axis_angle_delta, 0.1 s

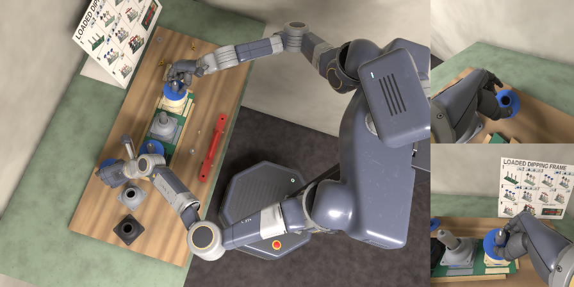R 589 -120 162, 17 47 -87, 94 -33 1, 18, tips 15 23 124, 15 67 126, 7 45 63, -10 43 56, -22 41 51. L 715 207 70, 39 -32 -87, -63 -77 0, 34, tips 15 -13 124, 15 -81 126, 6 -43 74, -10 -40 66, -22 -39 59. Base. Camera 378 457 1343, 1 -34 -94, -95 -30 10

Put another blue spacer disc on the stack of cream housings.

right position: 0.0 -0.1 -0.9; rotation: -0.43 -0.52 -0.74 0.1; gripper: 0.3; thumb: 0.0 0.7 -0.1; index: 0.1 -0.8 -0.2; middle: 0.0 0.0 0.0; ring: 0.0 0.0 0.0; little: 0.0 0.0 0.0
left position: 0.0 0.0 0.0; gripper: 3.5; thumb: 0.0 0.0 0.0; index: 0.0 -0.1 0.0; middle: 0.0 0.0 -0.1; ring: 0.0 0.0 0.0; little: 0.0 0.0 0.0
base: 0.0 0.0 0.0
